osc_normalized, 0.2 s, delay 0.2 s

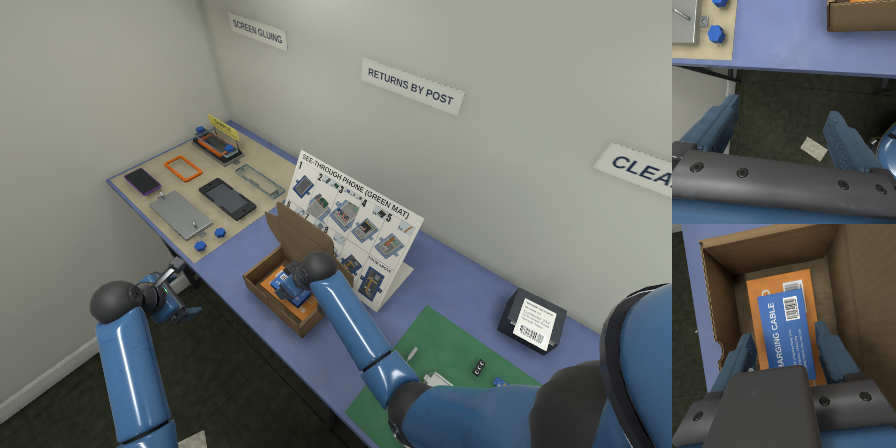R 583 -24 61, 43 29 -86, 56 -83 0, 67. L 580 235 129, 50 -18 -85, -80 -47 -37, 94. Base. Camera 106 -21 830, 64 -18 -75, -27 -96 0

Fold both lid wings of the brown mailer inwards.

[-0.146, -0.061, 0.063, -0.010, 0.012, -0.081, 0.27, 0.000, 0.000, 0.000, 0.000, 0.000, 0.000, -1.00, 0.000, 0.000, 0.000]
